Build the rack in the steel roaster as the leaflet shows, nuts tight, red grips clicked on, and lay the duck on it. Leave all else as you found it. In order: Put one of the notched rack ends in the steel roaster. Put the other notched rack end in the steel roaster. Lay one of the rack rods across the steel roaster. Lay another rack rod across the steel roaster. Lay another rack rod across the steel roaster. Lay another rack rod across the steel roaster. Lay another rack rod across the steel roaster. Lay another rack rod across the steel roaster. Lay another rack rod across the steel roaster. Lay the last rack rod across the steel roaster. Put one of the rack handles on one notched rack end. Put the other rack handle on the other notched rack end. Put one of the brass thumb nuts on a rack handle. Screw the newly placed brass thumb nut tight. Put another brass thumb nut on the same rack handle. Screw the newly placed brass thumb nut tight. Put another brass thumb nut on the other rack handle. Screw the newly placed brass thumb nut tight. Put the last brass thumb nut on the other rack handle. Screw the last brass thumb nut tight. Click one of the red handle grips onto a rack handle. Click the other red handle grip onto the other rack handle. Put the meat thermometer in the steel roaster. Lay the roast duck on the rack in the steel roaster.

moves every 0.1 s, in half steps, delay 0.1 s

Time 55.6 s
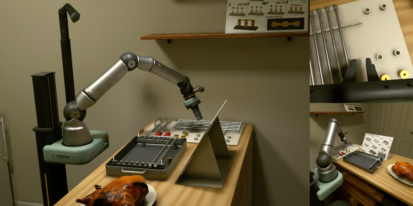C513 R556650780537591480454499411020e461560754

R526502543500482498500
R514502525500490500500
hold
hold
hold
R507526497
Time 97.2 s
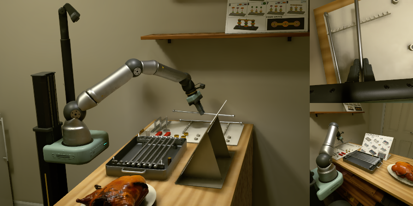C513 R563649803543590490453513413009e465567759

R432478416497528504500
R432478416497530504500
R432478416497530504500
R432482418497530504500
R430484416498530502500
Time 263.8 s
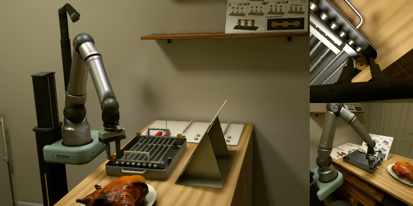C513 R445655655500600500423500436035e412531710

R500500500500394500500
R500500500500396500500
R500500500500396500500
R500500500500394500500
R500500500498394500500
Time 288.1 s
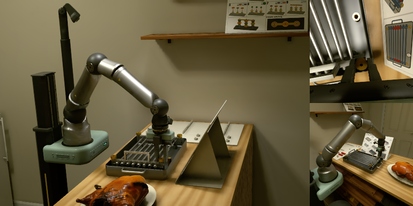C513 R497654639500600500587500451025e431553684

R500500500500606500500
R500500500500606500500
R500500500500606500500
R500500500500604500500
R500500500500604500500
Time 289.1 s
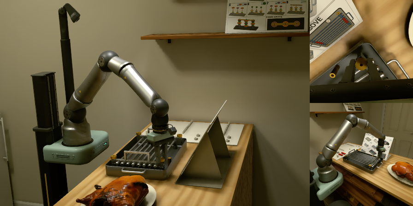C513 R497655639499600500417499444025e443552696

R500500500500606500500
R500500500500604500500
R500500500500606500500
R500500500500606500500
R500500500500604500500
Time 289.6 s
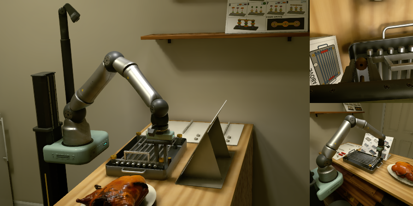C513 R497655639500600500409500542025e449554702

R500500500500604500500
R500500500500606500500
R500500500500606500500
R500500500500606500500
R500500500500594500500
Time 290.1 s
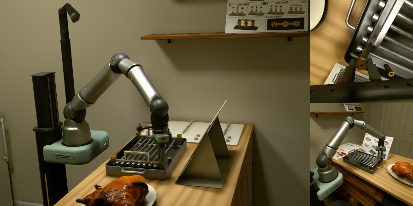C513 R497655639500600500487500599025e455557708

R500500500500574500500
R500500500500548500500
R500500500500520500500
hold
R500500500500500500500
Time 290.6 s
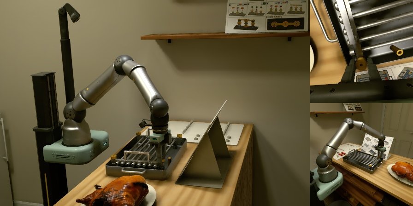C513 R497655639500600500545500589025e458559712

hold
R500500500500500500510
hold
hold
hold
R500500500500488500500
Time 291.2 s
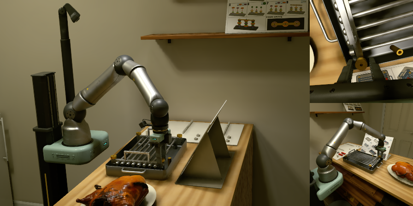C513 R497655639500600500545500589035e458559712

R500500500500464500500
R500500500500436500500
R500498500500412500500
R500498500500398500500
R500500500500394500500
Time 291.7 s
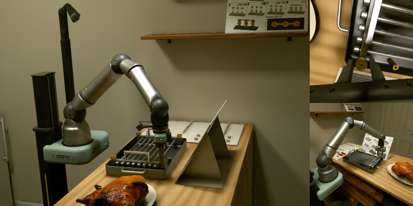C513 R497654639500600500491500600035e455557709

R500500500500394500500
R500500500500396500500
R500500500500396500500
R500500500500394500500
R500500500500394500500
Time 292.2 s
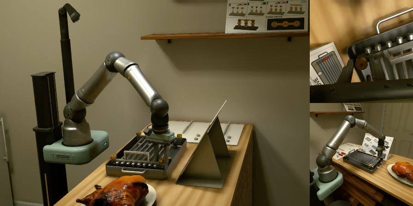C513 R497655639500600500415500553035e449554703

R500500500500396500500
R500500500500396500500
R500500500500394500500
R500500500500394500500
R500500500500396500500
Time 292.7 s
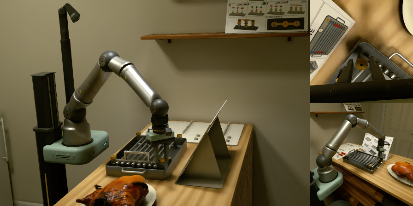C513 R497655639500600500416500446035e443552697

R500500500500396500500
R500500500500396500500
R498500500500394500500
R500500500500394500500
R500500500500396500500
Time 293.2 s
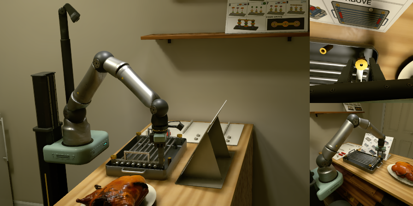C513 R497655639500600500501500400035e437552690

R500500500498396500500
R500500500498396500500
R500500500500394500500
R500502500500394502500
R500500500500394500500
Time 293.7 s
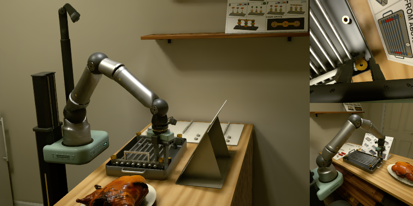C513 R497655639500600500586500448035e432552684

R500500500500396500500
R498500500500396500500
R500500500500406500500
R500500500500426500500
R500500500500452500500
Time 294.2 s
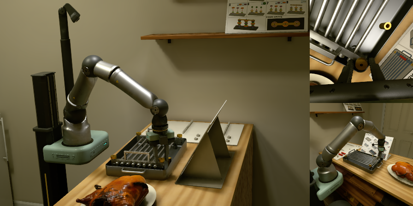C513 R497655639500600500592500539035e427554678

R500500500500480500500
R500500500500496500500
hold
R500500500500500500465
R500502500
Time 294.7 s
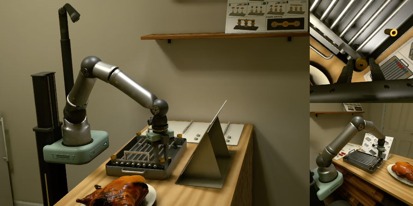C513 R497655639500600500585500553030e425555676

hold
hold
R500502500500514500500
R500502500500538500500
R500502500500564500500
R500502500500588500500
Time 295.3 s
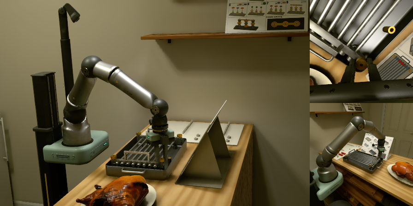C513 R497655639500600500591500541025e426555677

R500502500500602500500
R500502500500606500500
R500502500500606500500
R500502500500604500500
R500502500500604500500
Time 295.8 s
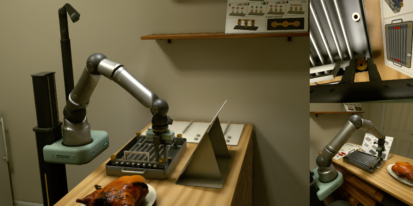C513 R497655639500600500587500450025e431553683

R500502500500606500500
R500502500500606500500
R500502500500606500500
R500502500500606500500
R500502500498604500500
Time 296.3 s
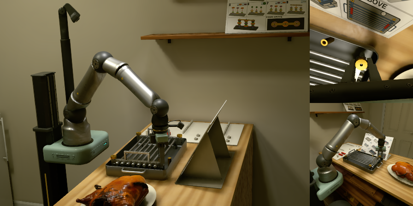C513 R497655639500600500514500401025e437552690

R500502500498604500500
R500502500500606500500
R500502500500606500500
R500502500500604500500
R500502500500606500500
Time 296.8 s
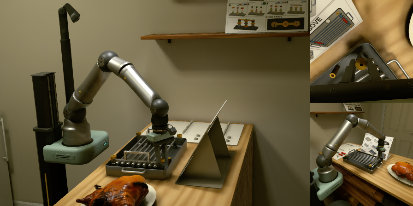C513 R497655639500600500417500444025e443552696

R500502500500606500500
R500500500500604500500
R500500500500606500500
R500500500500606500500
R500500500500604500500
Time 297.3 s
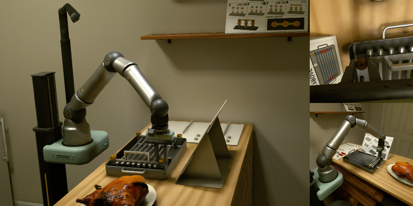C513 R497655639500600501409500542025e448554702

R500500500500604500500
R500500500500606500500
R500500500500606500500
R500500500500606500500
R500500500500594500500
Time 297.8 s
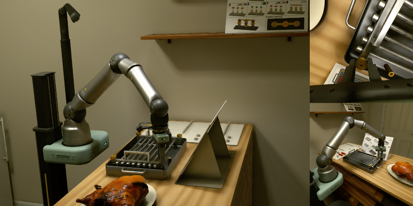C513 R497655639500600501487499599025e455557708

R500500500500574500500
R500500500500548500500
R502500500500520500500
hold
R500500500500500500500
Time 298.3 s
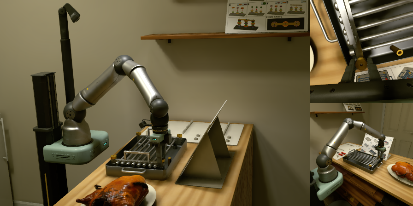C513 R497655639500600500545500589025e458559712

hold
R500500500500500500510
hold
hold
hold
R500500500500486500500
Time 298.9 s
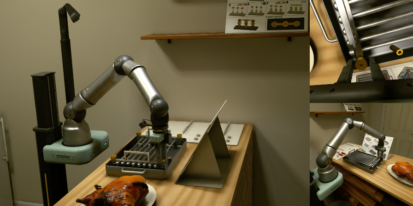C513 R497655639500600500545500589035e458559712

R500500500500464500500
R500500500500438500500
R500500500500412500500
R500500500500398500500
R500500500500396500500
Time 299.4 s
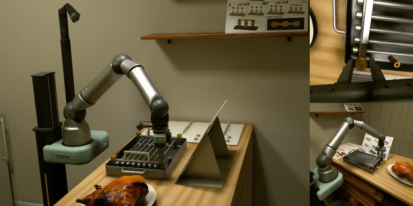C513 R497655639500600500500500600035e455557709

R500500500500394500500
R500500500500394500500
R500500500500396500500
R500498500500396500500
R498500500500394500500
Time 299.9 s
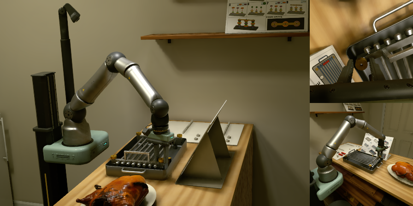C513 R497655639500600500415500553035e449554703

R500500500500394500500
R500500500500396500500
R500500500500396500500
R500500500500394500500
R500500500500394500500
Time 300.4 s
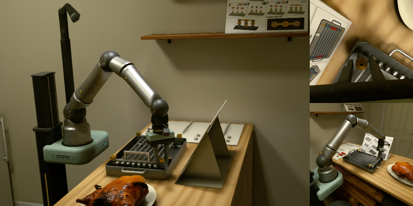C513 R497655639500600500406500465035e443552697

R500500500500396500500
R500500500500396500500
R500500500500394500500
R500500500500396500500
R500500500500396500500
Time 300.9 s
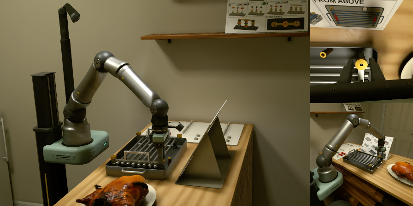C513 R497655639500600500491500400035e437552690

R500500500500394500500
R500502500500394500500
R500502500500396500500
R500500500500396500500
R498500500498394500500
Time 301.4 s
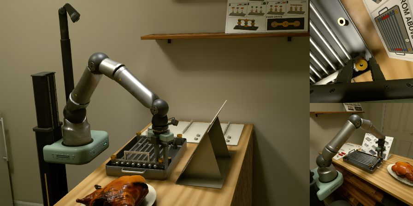C513 R497655639500600500580500440035e432553684

R498500500498394500500
R500500500500396500500
R502500498500406500500
R500500500500426500500
R500500500500452500500
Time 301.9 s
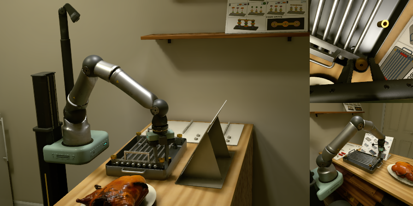C513 R497655639500600500594500533035e427555678

R500500500500480500500
hold
hold
R500500500500500500465
R500502500
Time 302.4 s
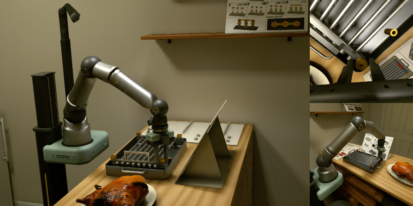C513 R497655639500600500585500553035e425555676

hold
hold
R500502500500514500500
R500502500502538500500
R500502500500564500500
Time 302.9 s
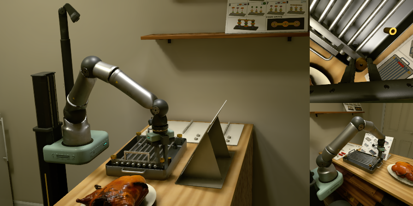C513 R497655639500600500589500546025e426555676

R500502502500588500500
R500502500500602500500
R500502500500606500500
R500502500500606500500
R500502500500606500500
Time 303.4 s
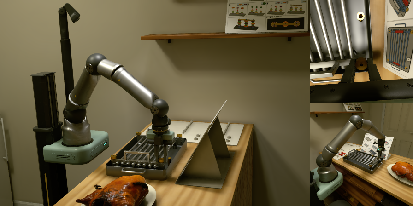C513 R497655639500600500591500460025e430553682

R500502500500606500500
R500502500500604500500
R500502500498604500500
R500502500498606500500
R500502500500606498500
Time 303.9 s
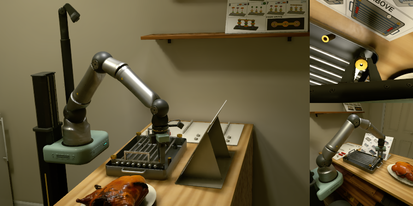C513 R497655639499600500514500401025e436552689

R500502500500606498500
R500500500500604500500
R500500500500604500500
R500500500500606500500
R500500500500606500500
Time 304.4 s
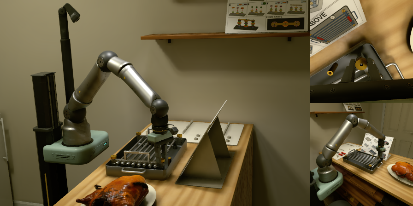C513 R497655639500600500423500436025e441552695

R500500500500606500500
R500500500500606500500
R500500500500604500500
R500500500500604500500
R500500500500606500500
